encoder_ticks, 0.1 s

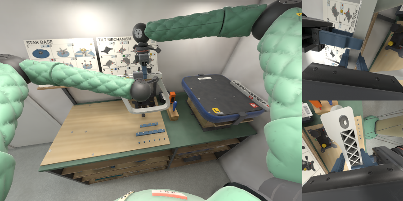R joints 113 29 -106 104 120 -87 154, 691 -23 1222, -23 -2 -97, -97 -9 23, 46. L joints 95 31 -101 135 13 -106 13, 686 19 1218, 97 8 -23, -23 -1 -97, 22. Torso joints 765. Base. Head -6 43. Camera 149 -8 1529, 72 -7 -69, -10 -100 0
3331,2380,844,3230,3413,1062,3804,46,3126,2401,903,3581,2196,843,2192,22,765,0,0,2048,1983,2536

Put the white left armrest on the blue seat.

3332,2380,844,3231,3411,1064,3806,36,3125,2402,905,3582,2196,844,2195,55,765,0,0,2048,1983,2536
